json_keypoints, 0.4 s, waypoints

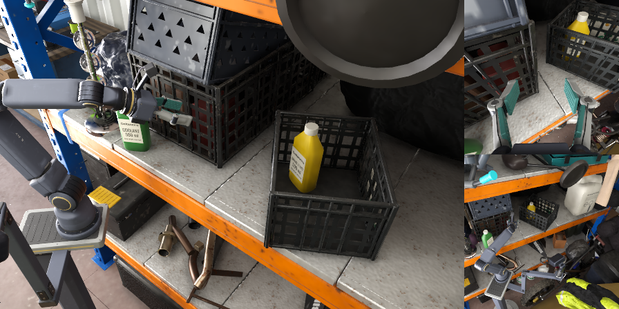R 457 17 1368, 85 25 -46, 30 -95 3, 69. Camera 483 -791 1911, 10 75 -65, 99 -12 1
{"arm": {"points": [354.7, -13.9, 1422.9, 443.5, 58.9, 1366.7, 470.1, -25.6, 1369.0]}}

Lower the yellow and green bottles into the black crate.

{"arm": {"points": [234.5, 49.1, 1422.0, 312.3, 133.6, 1365.8, 350.0, 53.4, 1367.1]}}
